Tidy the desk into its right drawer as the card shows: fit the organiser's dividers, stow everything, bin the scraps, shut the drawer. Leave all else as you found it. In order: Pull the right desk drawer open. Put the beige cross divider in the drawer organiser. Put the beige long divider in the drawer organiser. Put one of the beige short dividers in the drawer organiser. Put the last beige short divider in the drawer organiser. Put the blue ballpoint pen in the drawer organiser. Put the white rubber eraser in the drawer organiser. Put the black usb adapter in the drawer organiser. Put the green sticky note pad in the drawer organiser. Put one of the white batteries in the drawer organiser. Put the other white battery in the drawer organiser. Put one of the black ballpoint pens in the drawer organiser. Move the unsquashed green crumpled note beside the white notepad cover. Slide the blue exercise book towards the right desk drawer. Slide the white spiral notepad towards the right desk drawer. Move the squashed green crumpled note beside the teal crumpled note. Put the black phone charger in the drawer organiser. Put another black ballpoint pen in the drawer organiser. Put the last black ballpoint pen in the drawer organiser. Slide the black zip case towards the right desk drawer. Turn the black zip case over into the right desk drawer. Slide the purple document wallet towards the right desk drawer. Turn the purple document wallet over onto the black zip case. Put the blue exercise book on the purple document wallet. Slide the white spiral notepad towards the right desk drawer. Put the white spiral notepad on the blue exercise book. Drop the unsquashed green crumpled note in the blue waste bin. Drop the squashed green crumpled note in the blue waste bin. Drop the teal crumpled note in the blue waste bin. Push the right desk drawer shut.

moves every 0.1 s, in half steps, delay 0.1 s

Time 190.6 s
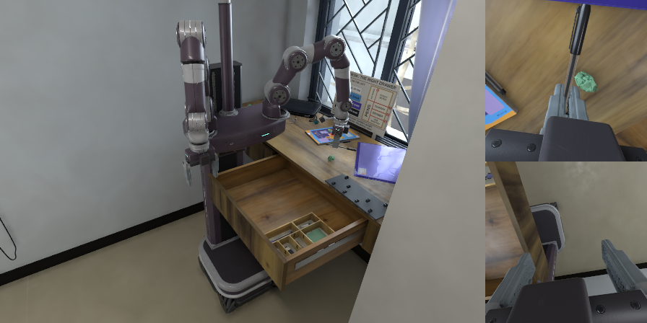C532 R465660473500600500414500450094e462540502 L623687577500600501450501413008e598564577

L486500363496564501500
L472498364496564501500
L463498366498564502500
L457498367498564502500
L445498373498564502500
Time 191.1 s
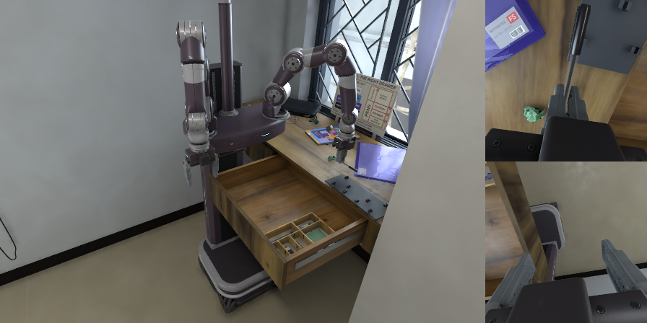C532 R465660473500600500414500450094e462540502 L617687541500600502411501455008e595565552

L433500380496564501500
L417500389496564501500
L409498397498562502500
L402498400498564502500
L401498402498564502500
